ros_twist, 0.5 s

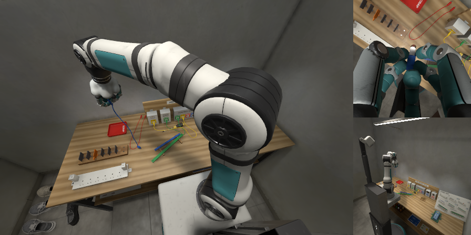R 507 358 502, 29 20 -94, -28 -92 -28, 18, tips 0 -22 145, 21 -6 147, 6 7 142, 12 -17 94, -13 -6 145. Base. Head -14 49. Camera 17 166 878, 64 -16 -75, -24 -97 0

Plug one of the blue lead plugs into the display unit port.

twist: {linear: {x: 0.000, y: 0.003, z: -0.001}, angular: {x: 0.00, y: 0.00, z: 0.00}}
gripper: {position: 0.004}
thumb: {thumb_x: 0.000, thumb_y: 0.000, thumb_z: 0.000}
index: {index_x: 0.000, index_y: 0.000, index_z: 0.000}
middle: {middle_x: 0.000, middle_y: 0.000, middle_z: 0.000}
ring: {ring_x: 0.000, ring_y: 0.000, ring_z: 0.000}
little: {little_x: 0.000, little_y: 0.000, little_z: 0.000}
cmd_vel: {linear: {x: 0.000, y: 0.002}, angular: {z: 0.000}}
head: {pan: 0.00, tilt: 0.00}
